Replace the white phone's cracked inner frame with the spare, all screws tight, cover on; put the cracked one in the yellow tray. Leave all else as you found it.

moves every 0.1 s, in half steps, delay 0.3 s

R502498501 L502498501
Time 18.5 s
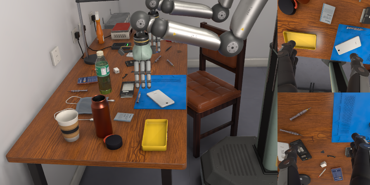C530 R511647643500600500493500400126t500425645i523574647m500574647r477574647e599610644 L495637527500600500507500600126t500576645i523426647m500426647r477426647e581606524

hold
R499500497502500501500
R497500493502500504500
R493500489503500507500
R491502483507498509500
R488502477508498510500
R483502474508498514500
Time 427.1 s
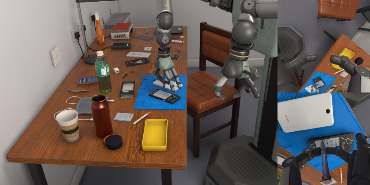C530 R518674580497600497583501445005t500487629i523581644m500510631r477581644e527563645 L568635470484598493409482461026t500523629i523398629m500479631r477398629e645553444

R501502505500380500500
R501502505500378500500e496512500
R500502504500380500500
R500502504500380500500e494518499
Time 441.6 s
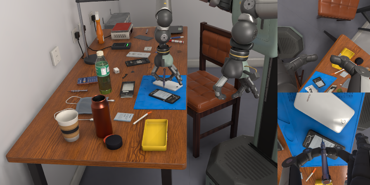C530 R519671580499600495599501489005t500487629i523581644m500510631r477581644e527564649 L568635470484598493409482461026t500523629i523398629m500479631r477398629e645553444

hold
R495496469500534500500
R488494435500570500500
R485494419500584500500e487508420
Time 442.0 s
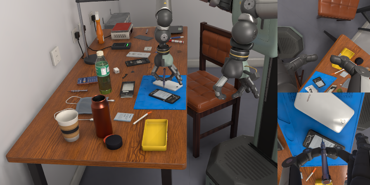C530 R518671580499600495599501489005t500487629i523581644m500510631r477581644e527565649 L568635470484598493409482461026t500523629i523398629m500479631r477398629e645553444

R487494420500584500500e491508420
R488498423500584500500e493516421
R486506426499584502500e496524421
R486510426499586502500
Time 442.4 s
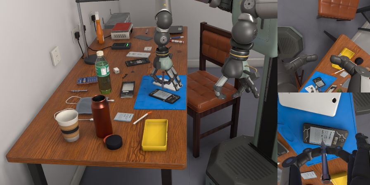C530 R515670566497600496582500443005t500487629i523581644m500510631r477581644e524566633 L568635470484598493409483461026t500523629i523398629m500479631r477398629e645553444

R486510429499584502500
R487510443500584500500
R490510462499580502500e507518449
R496506484499548502500e506504471
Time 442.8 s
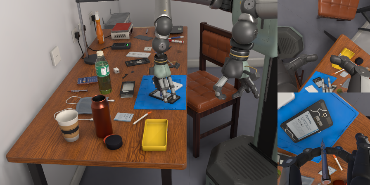C530 R511672548495600499524500403005t500487629i523581644m500510631r477581644e524572616 L568635470484598493409482461026t500523629i523398629m500479631r477398629e645553444

R499500497499516502500
hold
hold
hold
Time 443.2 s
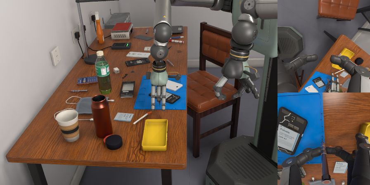C530 R510673542495600501486500401005t500487629i523581644m500510631r477581644e525574609 L568635470484598493409482461026t500523629i523398629m500479631r477398629e645553444

hold
hold
R498502503
R495504504498500499500
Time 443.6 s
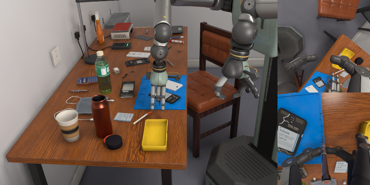C530 R510673542495600501486500401005t500487629i523581644m500510631r477581644e525575610 L568635470484598493409483461026t500523629i523398629m500479631r477398629e645553444

R495506504
R495504501
R495502501
R495502501
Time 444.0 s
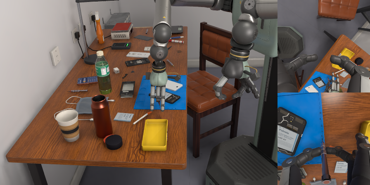C530 R509674543495600500486500401005t500487629i523581644m500510631r477581644e525575610 L568635470484598493409483461026t500523629i523398629m500479631r477398629e645553444

R493502503
R493498503
R497498501
R499498497
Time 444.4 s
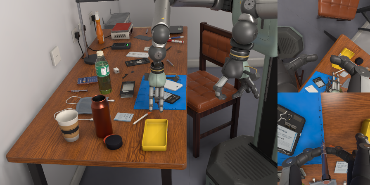C530 R508675543495600500486500401005t500487629i523581644m500510631r477581644e525576610 L568635470484598493409482461026t500523629i523398629m500479631r477398629e645553444

R500498496
R499498497
R499498497
R499496497
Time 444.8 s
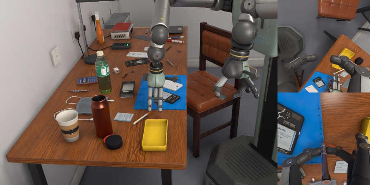C530 R507675542495600500486500401005t500487629i523581644m500510631r477581644e525576609 L568635470484598493409482461026t500523629i523398629m500479631r477398629e645553444

R500492500
R499488502
R497486512
R495486520
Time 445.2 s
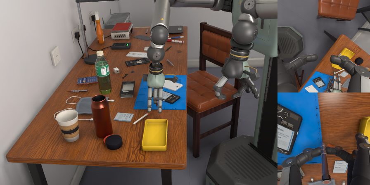C530 R507675541495600500487500401005t500487629i523581644m500510631r477581644e525576608 L568635470484598493409483461026t500523629i523398629m500479631r477398629e645553444

R497490517
hold
hold
R501500503
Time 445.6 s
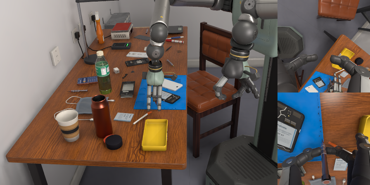C530 R506672543495600500487499401005t500487629i523581644m500510631r477581644e525574611 L568635470484598493409482461026t500523629i523398629m500479631r477398629e645553444

hold
hold
hold
hold
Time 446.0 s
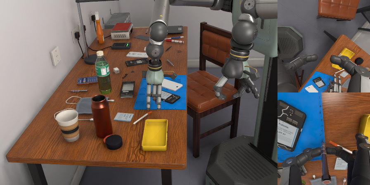C530 R506672544495600500487500401005t500487629i523581644m500510631r477581644e525574611 L568635470484598493409483461026t500523629i523398629m500479631r477398629e645553444

R502498504
hold
R501498503
hold
R510496518500512500500
R527490544502534501500e497482533
R540484566502548501500e497470552
R544482570500552500500e497476561
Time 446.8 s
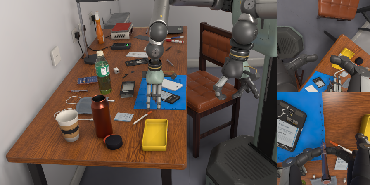C530 R506672545495600500483500401005t500487629i523581644m500510631r477581644e524574612 L568635470484598493409483461026t500523629i523398629m500479631r477398629e645553444

R544488568500552500500e499480553
R538498562501552498500e500488544
R535504558501552498500e497500547
R538504557500554500500e496510549
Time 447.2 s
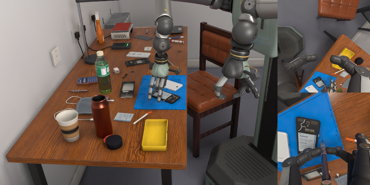C530 R515669559495600502448500415005t500487629i523581644m500510631r477581644e524569625 L568635470484598493409482461026t500523629i523398629m500479631r477398629e645553444

R533506550500554500500e497514545
R523510539500554500500e498516527
R513510524501540498500
R506502510501518498500
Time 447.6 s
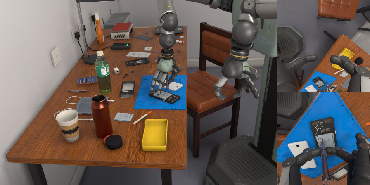C530 R523671571497600504419499442005t500487629i523581644m500510631r477581644e524570635 L568635470484598493409483461026t500523629i523398629m500479631r477398629e645553444

R503500502500506500500
hold
R502498501
R502502501
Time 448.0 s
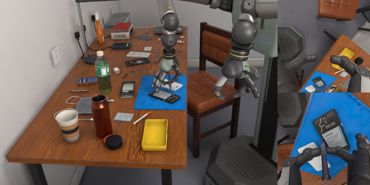C530 R525672573498600504409500458005t500487629i523581644m500510631r477581644e523571637 L568635470484598493409483461026t500523629i523398629m500479631r477398629e645553444

R502512501
R503516502
hold
R503502502498472499500
